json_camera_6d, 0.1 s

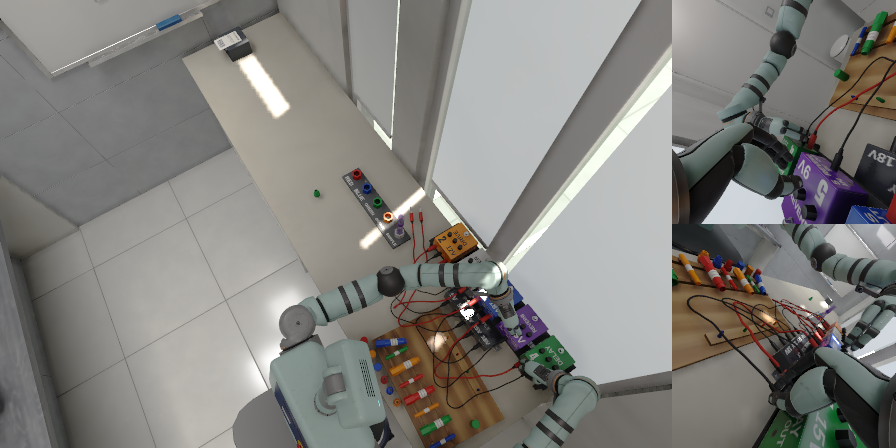R 569 450 1299, 8 42 90, -64 -68 37, 4, tips 14 33 104, 16 49 105, 2 49 105. L 519 302 1283, 44 46 77, -25 -76 60, 18, tips 12 -24 105, 17 -55 105, 4 -54 105. Base. Camera 1509, -8 -42 -90
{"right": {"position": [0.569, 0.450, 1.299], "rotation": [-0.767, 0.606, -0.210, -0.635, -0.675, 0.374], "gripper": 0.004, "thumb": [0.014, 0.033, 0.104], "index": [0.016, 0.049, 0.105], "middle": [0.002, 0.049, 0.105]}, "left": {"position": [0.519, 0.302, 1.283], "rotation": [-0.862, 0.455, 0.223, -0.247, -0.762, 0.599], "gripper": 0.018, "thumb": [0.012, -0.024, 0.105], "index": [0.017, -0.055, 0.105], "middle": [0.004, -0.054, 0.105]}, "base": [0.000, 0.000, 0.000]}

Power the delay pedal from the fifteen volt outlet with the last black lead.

{"right": {"position": [0.575, 0.449, 1.300], "rotation": [-0.771, 0.602, -0.206, -0.630, -0.678, 0.378], "gripper": 0.000, "thumb": [0.016, 0.060, 0.090], "index": [0.017, 0.030, 0.097], "middle": [0.004, 0.039, 0.100]}, "left": {"position": [0.520, 0.302, 1.284], "rotation": [-0.863, 0.454, 0.221, -0.247, -0.762, 0.599], "gripper": 0.018, "thumb": [0.012, -0.024, 0.105], "index": [0.017, -0.055, 0.105], "middle": [0.004, -0.054, 0.105]}, "base": [0.000, 0.000, 0.000]}
